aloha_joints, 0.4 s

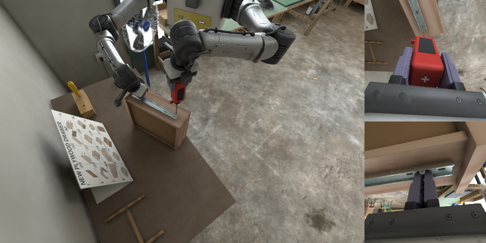R joints 77 18 -82 74 95 -101 -115, 547 -67 1077, -35 2 -94, -13 -99 3, 3. L joints 98 29 -83 78 106 -99 103, 585 137 1279, -12 -15 -98, -77 63 -1, 42. Torso joints 466. Base. Camera 976 298 1700, -50 -17 -85, -39 92 5
[1.716, 0.505, -1.451, 1.366, 1.850, -1.734, 1.798, 0.45, 1.342, 0.311, -1.435, 1.288, 1.653, -1.758, -2.015, 0.04, 0.466, 0.000, 0.000, 0.000]

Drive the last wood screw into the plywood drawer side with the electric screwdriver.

[1.717, 0.504, -1.451, 1.364, 1.850, -1.735, 1.797, 0.34, 1.364, 0.315, -1.418, 1.308, 1.670, -1.784, -1.994, 0.05, 0.467, 0.000, 0.000, 0.000]
